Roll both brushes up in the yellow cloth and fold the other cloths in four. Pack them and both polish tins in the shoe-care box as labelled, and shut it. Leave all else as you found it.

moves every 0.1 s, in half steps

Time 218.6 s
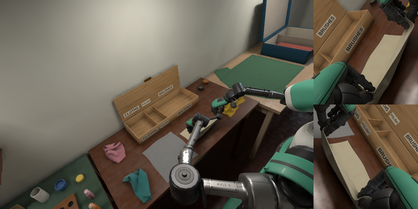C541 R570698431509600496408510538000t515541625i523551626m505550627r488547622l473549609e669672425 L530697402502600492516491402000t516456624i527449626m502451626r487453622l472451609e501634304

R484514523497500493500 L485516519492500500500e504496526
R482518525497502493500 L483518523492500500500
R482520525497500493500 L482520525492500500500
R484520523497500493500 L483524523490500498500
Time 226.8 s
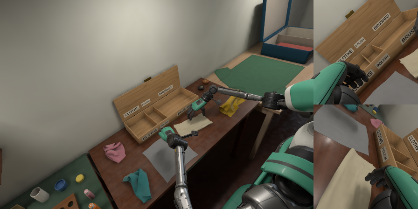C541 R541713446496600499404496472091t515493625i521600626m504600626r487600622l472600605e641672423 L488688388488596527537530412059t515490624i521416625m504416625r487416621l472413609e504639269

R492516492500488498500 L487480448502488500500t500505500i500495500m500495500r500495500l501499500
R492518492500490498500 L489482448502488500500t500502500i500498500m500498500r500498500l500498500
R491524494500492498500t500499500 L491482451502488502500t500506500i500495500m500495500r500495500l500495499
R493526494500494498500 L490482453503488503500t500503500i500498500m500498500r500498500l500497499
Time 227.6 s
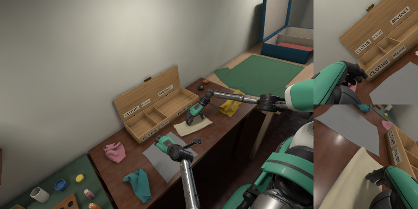C541 R538721444498600499407498462096t515489623i521603625m504606626r487605622l472603602e635673420 L484681369482594529550534421076t515499625i521407626m503408625r487407622l473407608e513637251

R500508500 L496492481
R502506498
R506504499500506500500
R513502497500512500500t501500500
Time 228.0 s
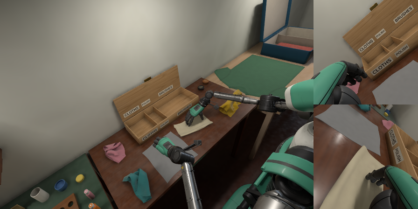C541 R538723444498600499407498464096t514489623i521603625m504606626r487605622l472603602e636673420 L484680367481594529551535422079t515501625i521406626m503406625r487406622l472404607e515637249

R522502493500520500500
R529500490500528500500e557514509
R533500489500532500500
R535500490500532500500t502500500
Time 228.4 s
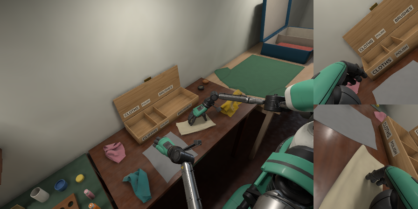C541 R543723442498600500402498480096t515489623i521603625m504606626r487605622l472603602e646676422 L484680367481594529551535421079t515501625i521406626m503406625r487406622l472404607e515637249

R529502490500528502500
R522500493498522502500
R513500495
R506502499500504500500
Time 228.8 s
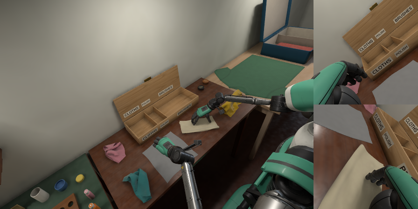C541 R548723440498600500400498496096t516489623i521603625m504606626r487605622l472603602e654678422 L484680367481594529551535421079t515501625i521406626m503406625r487406622l472404607e515637249

hold
hold
R507500497500506500500 L489496493500496500500
R513500495500514500500t499500499 L477492484498490498500
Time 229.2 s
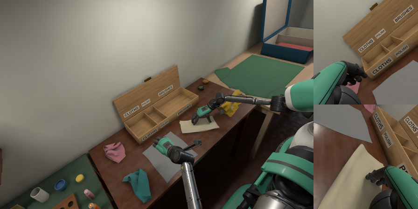C541 R549723440498600500400498498096t516488623i521603625m504606626r487605622l472603602e654678422 L483680366481594529552534422079t515501625i521406626m503406625r487406622l472404607e515637249

R520500492500520500500 L468490478498488498500
R525500491500522502500 L463488475498486500500
R527500492500524502500t500499499 L457488472498484500500
R528500492500526500500t500499500 L453486471498484500500
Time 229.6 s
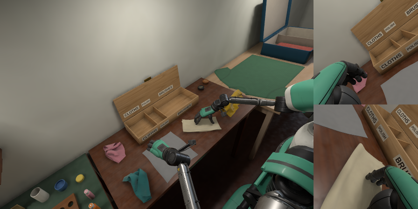C541 R553723439498600501401498511096t515488622i521603625m504606626r487605622l472603602e661680421 L477678362480594526559533426079t515501625i521406626m503406625r487406622l472404607e516637247

R529500490500530500500 L449486470498482498500
R531500491500530500500 L448486468497480497500
R533500489498532500500t501499499 L446484465497480497500
R533500489498532500500t501497499 L446484465498480500500
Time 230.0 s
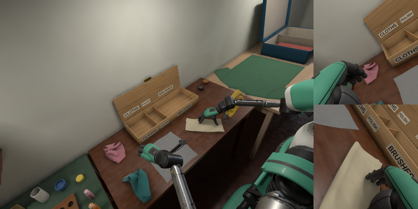C541 R559723437498600501405498531096t515488622i521603625m504606626r487605622l472603602e667682419 L467675355478595522568531434079t515501625i521406626m503406625r487406622l472404607e517636246

R533500489500532500500 L444484465498480500500
R533500489500532500500t500500501 L444484465498480498500
R534500487500532500500t500502502 L446484465498480498500
R533502489500532500500t500503502e520504492 L446486467498480500500
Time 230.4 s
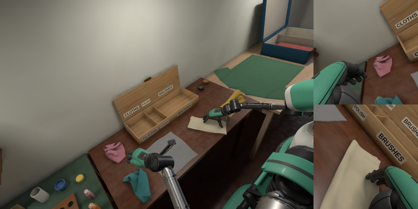C541 R566723435498600501415497552096t515486622i521603625m504606626r487605622l472603602e673684417 L455672348477596518578529444079t515501625i521406626m503406625r487406622l472404607e517636246

R531502489500530500500 L450486468498482500500
R529504490500528500500t500501500 L451486470498484498500
R527504492498526500500t500501500 L455486473498484498500
R525504491498524500500 L458488476498484500500
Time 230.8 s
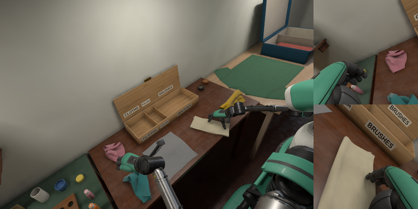C541 R572722433498600501429498570096t515489623i521603625m504606626r487605622l472603602e676685415 L444669340477596513585527455079t515501625i521406626m503406625r487406622l472404607e516636248

R522504493500520500500 L466490478498486500500
R518504494500516498500 L471492481498490500500
R511504496500510498500 L482494488
R505504497t501500500 L493498496500498500500
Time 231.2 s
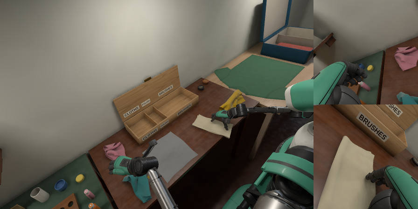C541 R576722432499600502438498579096t515489623i521603625m504606626r487605622l472603602e677686413 L438667336476597511588526461079t515501625i521406626m503406625r487406622l472404607e515636249

hold
hold
Rm500499499
Rt501500499
Rt500499498
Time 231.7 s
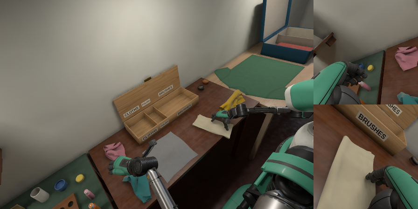C541 R576723432499600502438498579096t515489622i521603625m504605625r487605622l472603602e677686413 L438668336476597511588526461079t515501625i521406626m503406625r487406622l472404607e515636249

R500504500497498497500t500497498
R500502500495502497500t500497499
R504502501497506497500t500498501m500500501
R508502502498514500500t500501502
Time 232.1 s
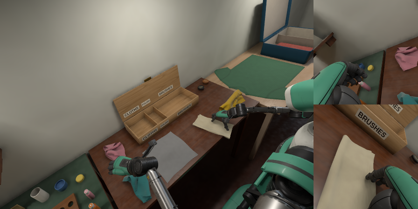C541 R577723432500600500440500580096t515486622i521603625m504606625r487605622l472603602e676686413 L438668336476597511588526461079t515501625i521406626m503406625r487406622l472404607e515636249

R512502503498520500500t500502501m500499501
R514504503498526500500t500502501
R515504506498528498500m500498501
R513504505498526498500
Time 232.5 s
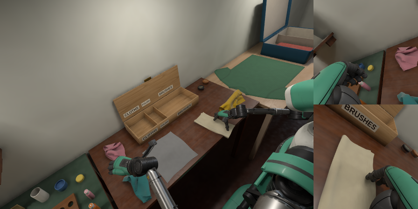C541 R579722433500600500455500590096t515488623i521603625m505607625r487605622l472603602e675688412 L438668336476597511588526461079t515501625i521406626m503406625r487406622l472404607e515636249

R511504505498522498500m499497501
R508504502498514500500
R506504501498508500500m499496501
hold
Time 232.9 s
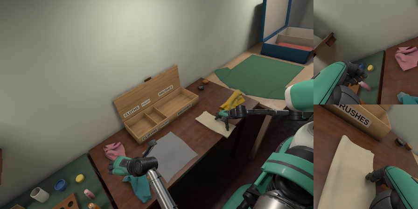C541 R580722433500600500463500593096t515489623i521603625m505606625r487605622l472603602e674689411 L438668336476597511588526461079t515501625i521406626m503406625r487406622l472404607e515636249

Rm498496501
hold
R502504498
R503504497497500497500
R505502495495500497500
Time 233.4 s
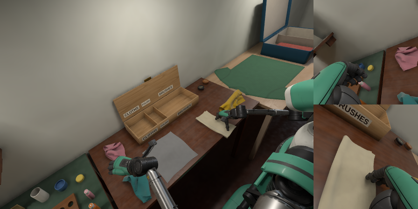C541 R581722433500600500464500593096t515489623i521603625m503606625r487605622l472603602e674689411 L438668336476597511588526461079t515501625i521406626m503406625r487406622l472404607e515636249

R506502493
R508496492494498499500
R509486490496496499500m500497500
R509476490498494500500m501497500
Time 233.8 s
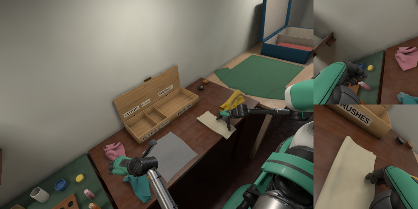C541 R582721431501600498463502593096t515489623i521603625m503603626r487605622l472603602e675689411 L438668336476597511588526461079t515501625i521406626m503406625r487406622l472404607e515636249

R507472489500492500500m501501500
R509478488504490501500m501502500
R512490482507490504500
R516500473511488505500t500501500i500501499r500499500
